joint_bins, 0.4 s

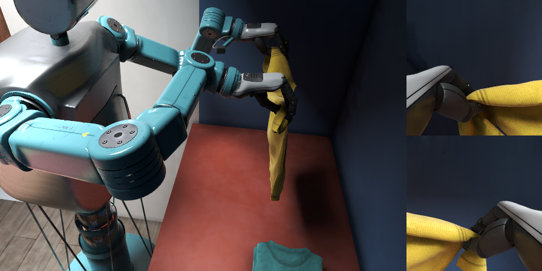R joints 109 25 -92 110 -151 84 -91, 583 -51 466, 61 0 -79, 79 0 61, 0, tips 17 39 124, 21 53 126, 3 47 125. L joints 52 32 -20 123 14 -81 33, 582 236 466, 67 0 -74, -74 0 -67, 0, tips 19 -43 123, 23 -55 127, 6 -47 124. Torso joints 366. Base. Camera 485 -675 886, -11 77 -63, 99 15 1

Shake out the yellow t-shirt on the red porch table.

121 128 125 128 121 127 131 0 128 128 128 128 128 128 128 128 128 120 130 126 127 124 135 131 0 128 128 128 128 128 128 128 128 128 138 128 128 128
